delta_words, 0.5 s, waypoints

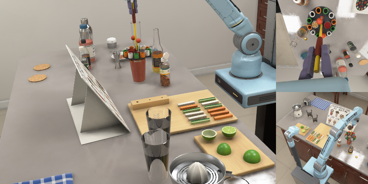R -56 352 1611, 5 100 -7, -88 1 -48, 14. Base. Camera 714, -3 43 90, 100 8 0

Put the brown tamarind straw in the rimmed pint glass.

R right 1 down 86 near 3 tipaway 0 close 5 B500500500
